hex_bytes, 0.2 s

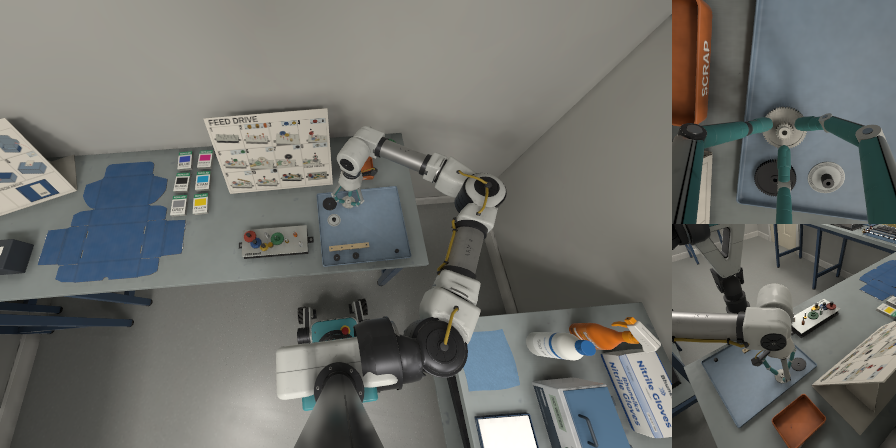R 46 962 472, 0 100 0, -25 0 -97, 30, tips 0 -21 200, 18 10 199, -19 11 199. Base. Camera 1790, 0 93 36, 100 0 0

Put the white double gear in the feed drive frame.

80780982B800800800D40800800800800800800800800800800800800
